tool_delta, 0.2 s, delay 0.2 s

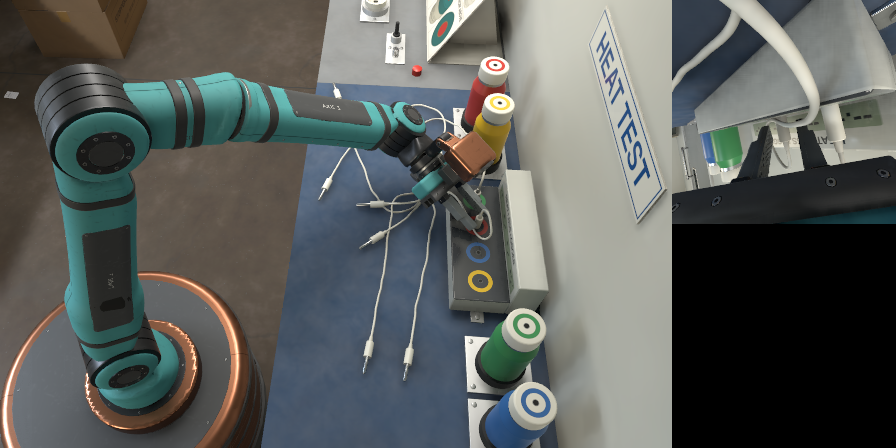R 256 841 579, 65 39 -65, 71 0 71, 30. Camera 906, -1 83 56, 100 1 0

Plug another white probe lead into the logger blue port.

R489482460501504487500
